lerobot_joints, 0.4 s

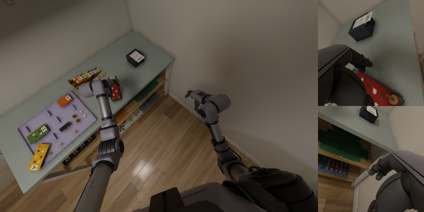R joints -7 17 133 18 -87 5, 410 -300 146, 0 0 -100, 99 15 0, 88, tips 15 -4 125, 25 98 125, 5 99 125, -11 40 66, -27 37 59. L joints 37 -5 71 12 -74 -26, 664 178 115, 0 0 -100, -88 47 0, 96, tips 15 12 123, 26 -104 125, 5 -105 125, -11 -40 66, -27 -38 59. Torso joints 557. Base. Head -17 69. Camera 213 -16 784, 35 -11 -93, -29 -96 0
{"right_j1.pos": -7.1, "right_j2.pos": 17.5, "right_j3.pos": 133.1, "right_j4.pos": 17.6, "right_j5.pos": -87.1, "right_j6.pos": 4.7, "right_grip.pos": 91, "right_thumb_x.pos": 14.9, "right_thumb_y.pos": -4.4, "right_thumb_z.pos": 124.9, "right_index_x.pos": 25.2, "right_index_y.pos": 98.1, "right_index_z.pos": 125.5, "right_middle_x.pos": 5.0, "right_middle_y.pos": 98.5, "right_middle_z.pos": 125.1, "right_ring_x.pos": -11.3, "right_ring_y.pos": 40.4, "right_ring_z.pos": 66.1, "right_little_x.pos": -27.0, "right_little_y.pos": 37.4, "right_little_z.pos": 59.1, "left_j1.pos": 36.6, "left_j2.pos": -5.1, "left_j3.pos": 70.9, "left_j4.pos": 11.9, "left_j5.pos": -74.1, "left_j6.pos": -26.3, "left_grip.pos": 100, "left_thumb_x.pos": 15.3, "left_thumb_y.pos": 11.8, "left_thumb_z.pos": 123.1, "left_index_x.pos": 25.8, "left_index_y.pos": -104.0, "left_index_z.pos": 124.9, "left_middle_x.pos": 5.0, "left_middle_y.pos": -104.7, "left_middle_z.pos": 124.8, "left_ring_x.pos": -11.3, "left_ring_y.pos": -40.2, "left_ring_z.pos": 65.7, "left_little_x.pos": -27.1, "left_little_y.pos": -37.6, "left_little_z.pos": 59.3, "t1.pos": 557.3, "forward.pos": 0.0, "left.pos": 0.0, "turn_left.pos": 0.0, "pan.pos": -17.1, "tilt.pos": 68.8}

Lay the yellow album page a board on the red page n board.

{"right_j1.pos": -7.2, "right_j2.pos": 17.3, "right_j3.pos": 133.2, "right_j4.pos": 17.5, "right_j5.pos": -87.2, "right_j6.pos": 4.6, "right_grip.pos": 92, "right_thumb_x.pos": 15.1, "right_thumb_y.pos": -4.1, "right_thumb_z.pos": 125.0, "right_index_x.pos": 25.6, "right_index_y.pos": 97.6, "right_index_z.pos": 125.4, "right_middle_x.pos": 5.0, "right_middle_y.pos": 98.7, "right_middle_z.pos": 125.1, "right_ring_x.pos": -11.4, "right_ring_y.pos": 40.4, "right_ring_z.pos": 66.2, "right_little_x.pos": -27.3, "right_little_y.pos": 37.3, "right_little_z.pos": 59.2, "left_j1.pos": 33.6, "left_j2.pos": -3.6, "left_j3.pos": 75.6, "left_j4.pos": 10.9, "left_j5.pos": -74.8, "left_j6.pos": -22.6, "left_grip.pos": 96, "left_thumb_x.pos": 15.4, "left_thumb_y.pos": 4.4, "left_thumb_z.pos": 124.1, "left_index_x.pos": 25.8, "left_index_y.pos": -100.1, "left_index_z.pos": 124.9, "left_middle_x.pos": 5.0, "left_middle_y.pos": -101.5, "left_middle_z.pos": 124.9, "left_ring_x.pos": -11.4, "left_ring_y.pos": -40.2, "left_ring_z.pos": 65.8, "left_little_x.pos": -27.1, "left_little_y.pos": -37.7, "left_little_z.pos": 58.9, "t1.pos": 557.2, "forward.pos": 0.0, "left.pos": 0.0, "turn_left.pos": 0.0, "pan.pos": -17.0, "tilt.pos": 68.8}
